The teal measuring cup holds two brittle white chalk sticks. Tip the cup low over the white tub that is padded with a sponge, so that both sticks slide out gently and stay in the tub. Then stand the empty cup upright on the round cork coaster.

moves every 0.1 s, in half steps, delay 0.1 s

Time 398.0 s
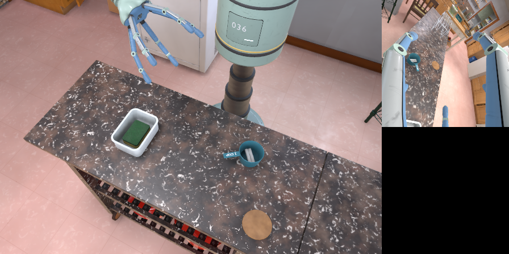C558 R489640395566540437429506429182t500400692i595469692m559581692r441581692l405469692e465571467

hold
R506508495506502499500t500506500i494502500m497495500r503495500l506502500
R513520485511504498500t500512500i489504500m493491500r507491500l511504500
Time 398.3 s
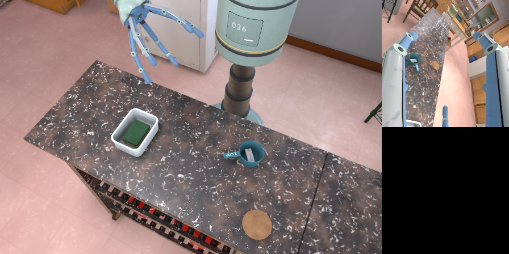C558 R490641394566541437429507430182t500402692i593470692m558579692r442579692l407470692e466571466

R523534475521506498500t500511500i489503500m493491500r507491500l511503500
R533550467530510499500t500508500i490503500m494491500r506491500l510503500
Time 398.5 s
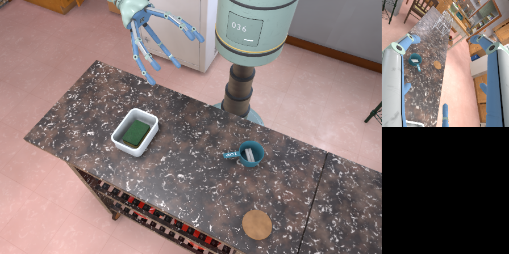C558 R492644392565544439428512432165t500412692i584473692m552572692r448572692l416473692e467571463

R545558466534512500500t500505500i490503500m494491500r506491500l510503500
R551560467536512501500t500505500i490503500m494491500r506491500l510503500
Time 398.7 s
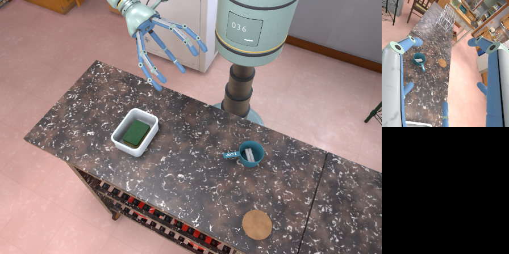C558 R497651388563551442425521437153t500416692i578475692m548566692r452566692l422475692e470570457

R548560468536512504500t500506500i490503500m494491500r506491500l510503500
R550560472537514507500t500508500i490503500m494491500r506491500l510503500
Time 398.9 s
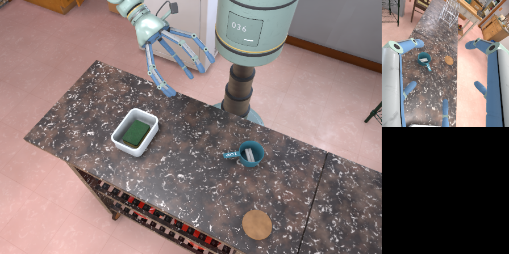C558 R501658385561559447423528444141t500419692i571477692m544560692r456560692l429477692e474569451

R551560477535514510500t500508500i490503500m494491500r506491500l510503500
R551558480533514512500t500509500i489503500m493491500r507491500l511503500
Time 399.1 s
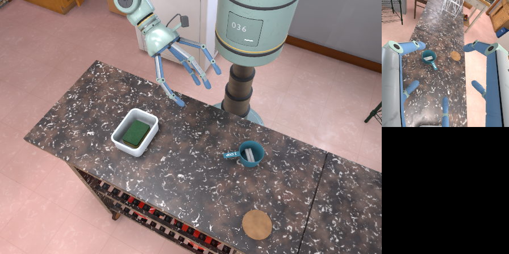C558 R506665383556568452419533452127t500425692i564479692m540554692r460554692l436479692e479568444

R553558484532514513500t500509500i489503500m493491500r507491500l511503500
R554558487532516518500t500509500i489504500m493491500r507491500l511504500
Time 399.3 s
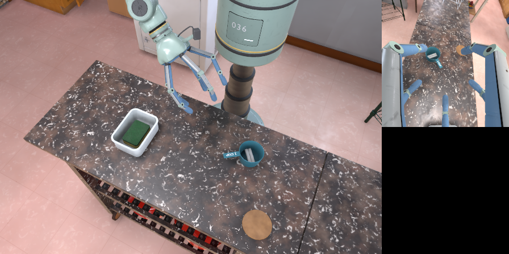C558 R512672381551575458415535460113t500431692i557481692m535548692r465548692l443481692e485567437

R555560493530516519500t500509500i489504500m493491500r507491500l511504500
R553558494528516523500t500509500i489504500m493490500r507490500l511504500
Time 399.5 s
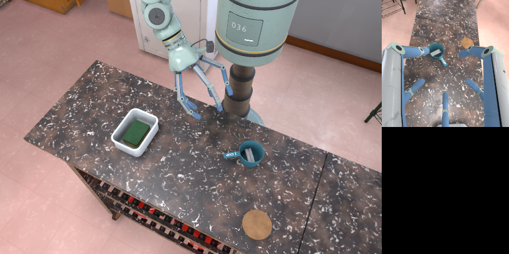C558 R517679381543583464411533469099t500437692i550484692m531542692r469542692l450484692e493567429

R552556496526516526500t500510500i489504500m493490500r507490500l511504500
R552554500522514528500t500510500i489503500m494491500r506491500l511503500
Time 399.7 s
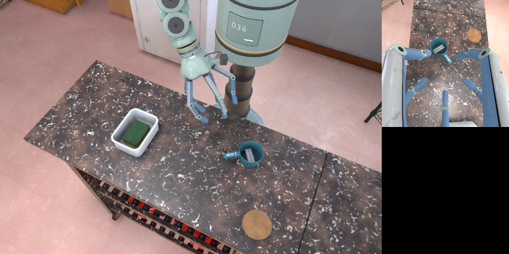C558 R522686381534589470407528477084t500444692i543486692m526536692r474536692l457486692e503567422

R550550502518514530500t500512500i495502500m497495500r503495500l505502500
R550548506515514533500t500512500i496501500m498497500r502497500l504501500
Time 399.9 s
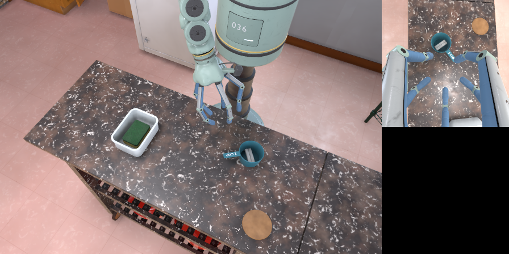C558 R527692381523594475403520483072t500452692i537488692m523532692r477532692l463488692e514568416

R546540504510512537500t500501499i498501499m499498499r501498499l502501499
R547532507505510538500t500510498i483506496m490486496r510486496l517506496
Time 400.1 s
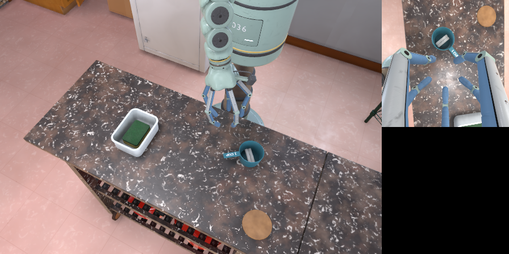C558 R531696382510597478401507488067t500457692i536488692m522530692r478530692l464488692e525569412

R545526510500510537500t500504500i499500500m500500499r500500499l501500500
R543522509496508536500t500504501m503504501r497504501
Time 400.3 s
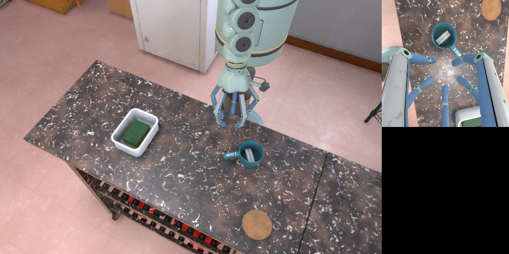C558 R535700383493597478401491493056t500462691i530490691m519526690r481526690l470490691e534571410

R543528512491504536500t500500501i508497502l492497502
R543536506484502536500
